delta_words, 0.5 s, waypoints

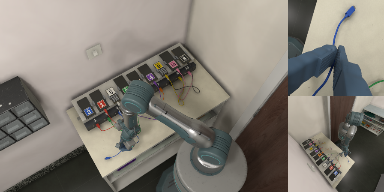R -176 1534 490, -28 95 -15, -55 -4 83, 1. Base. Camera 2403, -3 88 48, 100 3 0

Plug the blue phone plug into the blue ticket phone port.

R right 31 down 39 away 4 ccw 1 tipleft 6 close 1 B500500500
